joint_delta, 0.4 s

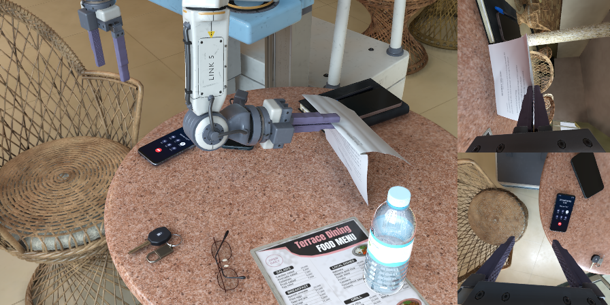R joints -42 31 104 0 45 42, 600 107 175, 0 0 -100, 0 100 0, 80. L joints 36 62 103 -57 86 77, 403 522 140, -90 38 -21, -20 8 98, 2. Torso joints 658. Camera 1101 1035 733, -52 -60 -61, -73 68 -4

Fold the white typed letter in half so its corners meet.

L445533420576468469502
